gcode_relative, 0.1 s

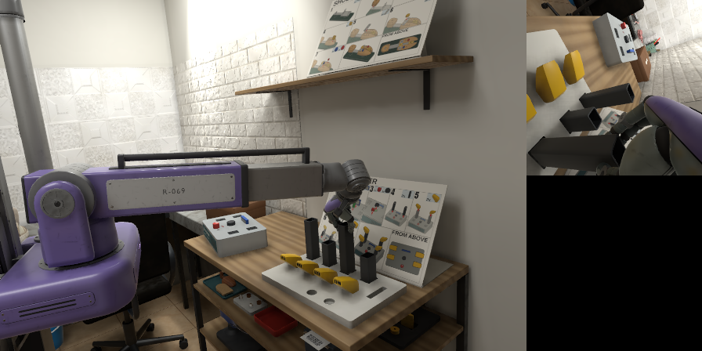R 729 110 161, 44 16 -88, -33 94 0, 25, tips 15 27 122, 24 67 123, 7 67 123, -8 28 67, -17 30 58. Camera 237 -778 529, 27 94 -19, 95 -29 -9

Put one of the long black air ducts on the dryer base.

G91 G1 X-8.4 Y5.7 Z17.2 A-0.7 B-0.2 C-0.8 S10.5
M100 (ring) 0.1 -0.4 -0.9
